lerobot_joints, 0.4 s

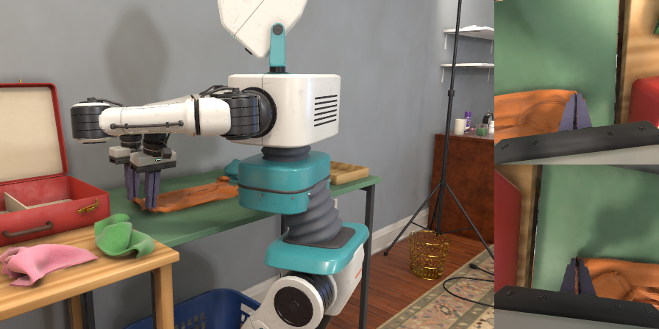R joints 91 -9 -104 45 -82 80 71, 560 47 35, 5 -2 -100, -30 -95 0, 6. L joints 87 34 -95 113 -105 79 -117, 445 91 37, 20 -7 -98, 31 95 0, 3. Torso joints 310. Base. Camera -428 1045 421, 48 -85 -20, -87 -49 0
{"right_j1.pos": 91.1, "right_j2.pos": -9.1, "right_j3.pos": -103.6, "right_j4.pos": 44.7, "right_j5.pos": -82.2, "right_j6.pos": 80.4, "right_j7.pos": 70.9, "right_grip.pos": 5, "left_j1.pos": 87.2, "left_j2.pos": 33.9, "left_j3.pos": -95.1, "left_j4.pos": 112.7, "left_j5.pos": -105.4, "left_j6.pos": 79.0, "left_j7.pos": -117.3, "left_grip.pos": 3, "t1.pos": 310.4, "forward.pos": 0.0, "left.pos": 0.0, "turn_left.pos": 0.0}

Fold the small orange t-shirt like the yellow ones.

{"right_j1.pos": 93.4, "right_j2.pos": -8.3, "right_j3.pos": -102.8, "right_j4.pos": 47.5, "right_j5.pos": -81.8, "right_j6.pos": 81.4, "right_j7.pos": 72.7, "right_grip.pos": 1, "left_j1.pos": 89.1, "left_j2.pos": 34.6, "left_j3.pos": -93.6, "left_j4.pos": 114.1, "left_j5.pos": -103.0, "left_j6.pos": 81.0, "left_j7.pos": -117.1, "left_grip.pos": 5, "t1.pos": 310.6, "forward.pos": -0.2, "left.pos": 0.0, "turn_left.pos": 0.0}
